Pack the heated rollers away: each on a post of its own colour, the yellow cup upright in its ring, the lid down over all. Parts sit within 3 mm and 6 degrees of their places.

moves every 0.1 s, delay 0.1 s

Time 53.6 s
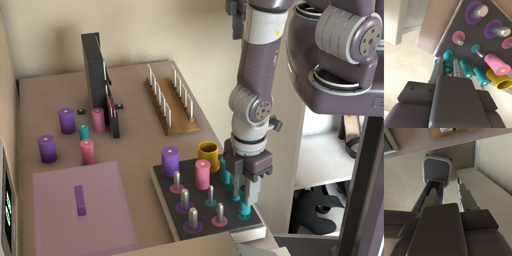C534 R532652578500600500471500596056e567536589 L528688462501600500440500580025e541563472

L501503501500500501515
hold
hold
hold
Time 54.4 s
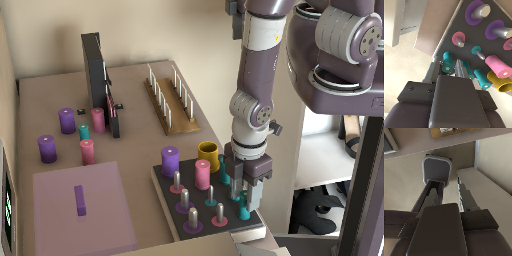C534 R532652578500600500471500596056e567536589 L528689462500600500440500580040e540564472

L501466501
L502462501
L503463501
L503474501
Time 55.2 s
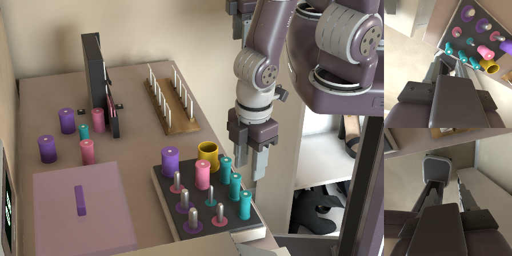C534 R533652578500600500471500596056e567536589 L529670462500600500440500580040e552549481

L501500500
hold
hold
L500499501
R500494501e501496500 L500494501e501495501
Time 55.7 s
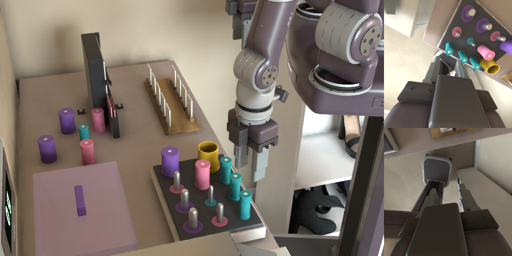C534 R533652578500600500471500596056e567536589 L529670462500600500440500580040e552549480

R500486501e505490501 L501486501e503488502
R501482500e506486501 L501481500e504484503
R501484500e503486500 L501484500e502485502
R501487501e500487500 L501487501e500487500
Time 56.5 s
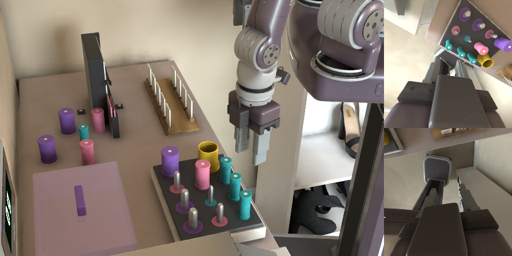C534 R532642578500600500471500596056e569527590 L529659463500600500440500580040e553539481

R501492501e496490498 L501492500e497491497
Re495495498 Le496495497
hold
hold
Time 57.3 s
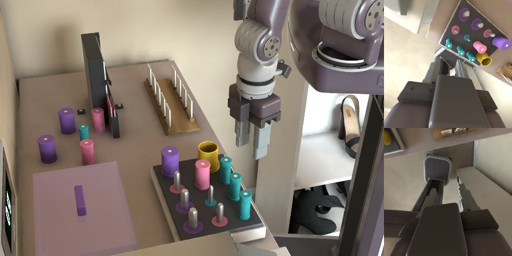C534 R533639578500600500471500596056e568522589 L529656463500600500440500580040e552536480

B493504467
B490505454
B488506443
B486507435
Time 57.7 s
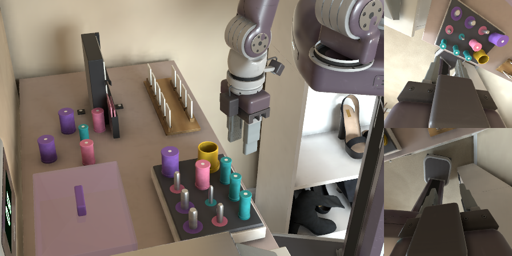C534 R538639582500600500480500598056e575522590 L524656468500600500448500585040e549536483

B485508430
R501500500 B485508429
B486508430
B486508436
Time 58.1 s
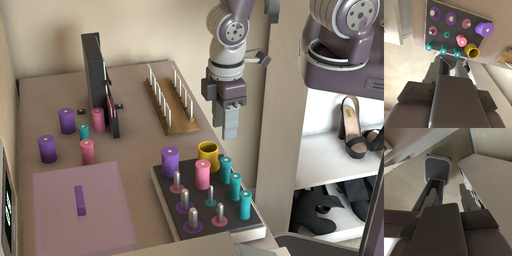C534 R554639590500600500501500600056e590522590 L515656481500600500467500594040e543536490

B488507443
B490505453
B493504465
B495502479
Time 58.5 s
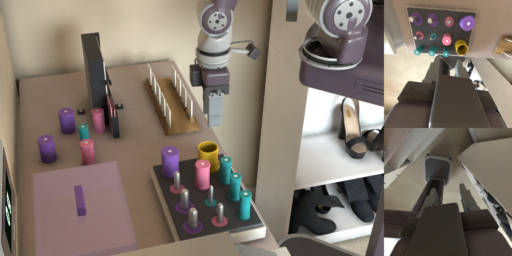C534 R567639593500600500519500598056e603522587 L510656492500600500484500599040e539536497

B498501491
B499503490
B499507478
B497510463
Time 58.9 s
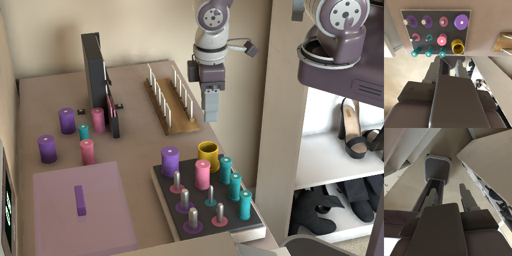C534 R571639594500600500524500597056e606522585 L508656496500600500489500599040e538536499

B496514451
B495517441
B494519434
B494520429
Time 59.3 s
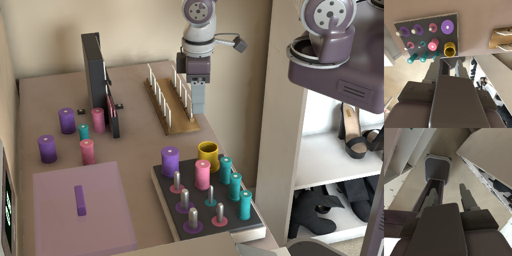C534 R577639593500600500537500593056e611522579 L502656505500600500503500600040e531536504

B495520429
B495520431
B495518436
B495516443
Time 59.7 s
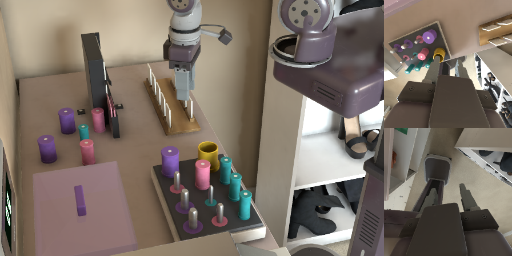C534 R587639589500600500556500583056e618522569 L495656520500600500525500597040e524536513

B496513454
B497509467
B499505481
hold
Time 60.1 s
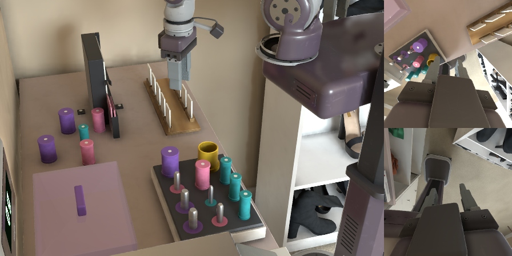C534 R594639586500600500568500574056e621522561 L492656530500600500539500592040e519536520

hold
hold
hold
hold
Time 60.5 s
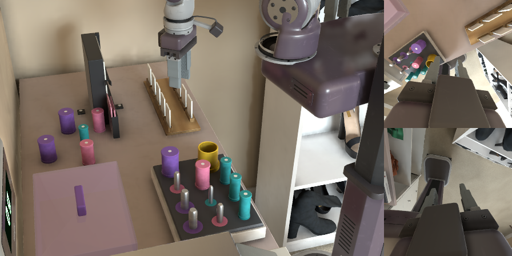C534 R594639586500600500569500573056e621522561 L492656532500600500540500592040e519536520

L496500500500499500526
L489501500500498500500
L477502500501497501500
L466503501501495502500
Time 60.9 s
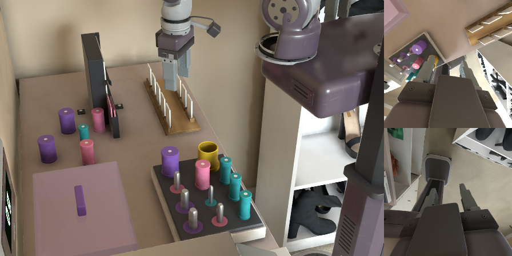C534 R594639586500600500569500573056e621522561 L490657532500600500538500592066e517536520

L457505502501494502500
L451505503501495503500
L450505505500496503500
L449505507500497503500
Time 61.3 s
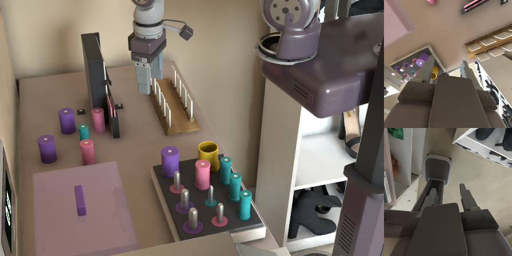C534 R594639586500600500569500573056e621522561 L471659532498600501531499595066e507542521

L449506509501498504500
L450506512501499504500
L451505516501500503500
L453505519501501503500
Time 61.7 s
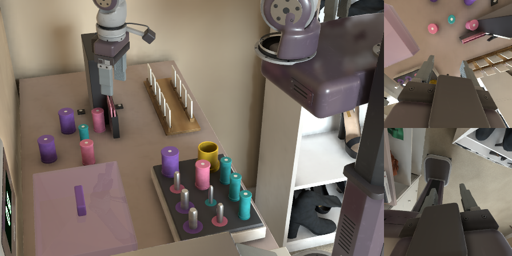C534 R594639586500600500569500573056e621522561 L449662536495600502528500596066e495551523

L455505524501502504500
L458506528501503504500
L461510530501504504500
L464516530501504503500
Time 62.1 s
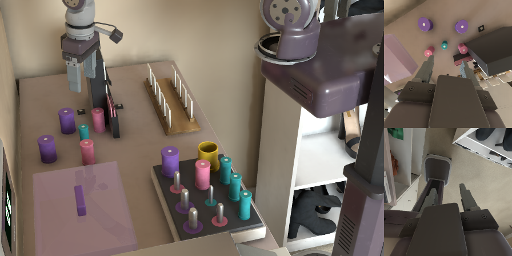C534 R594639586500600500569500573056e621522561 L429665546492600503531500595066e485563528

L469524526501503503500
L476531520501502503500
L485533514
L492531508501501502500
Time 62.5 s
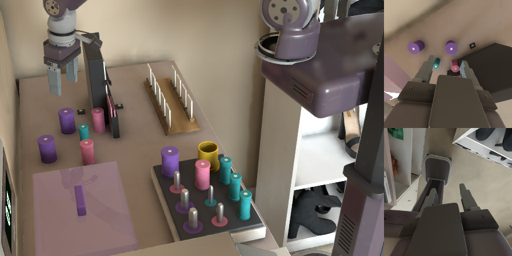C534 R594639586500600500569500573056e621522561 L415676557489599504535500594066e478583534

L497525504
L499517501
L500509500
L501504500
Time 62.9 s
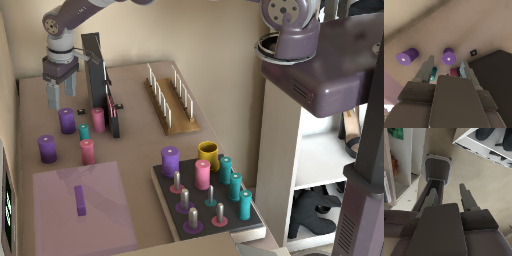C534 R594639586500600500569500573056e621522561 L412687559488599505536500593066e476596535

hold
hold
hold
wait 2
L502498500
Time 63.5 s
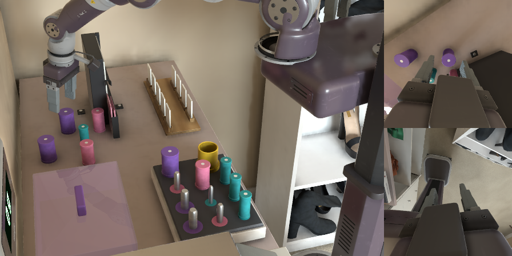C534 R594639586500600500569500573056e621522561 L412689559487599505536500593066e476597535

hold
L502498500
hold
hold
